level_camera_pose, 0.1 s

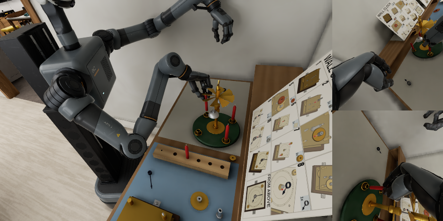R 104 493 628, 31 85 -42, 78 3 63, 2, tips 17 36 123, 24 53 124, 6 57 124, -14 43 57. L 221 345 869, 0 100 -1, -63 1 77, 15, tips 17 -31 123, 25 -63 124, 6 -63 124, -13 -41 67. Base. Camera 629, -9 66 75, 99 14 0
R526623407531585458578503563002t500500500i500500500m500500500r500500500 L555586467500600499437501577015t500500500i500500500m500500500r500500500 B500500500

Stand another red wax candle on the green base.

R527625407532585459577502563000t501511496i500497499m500493497 Li499501500
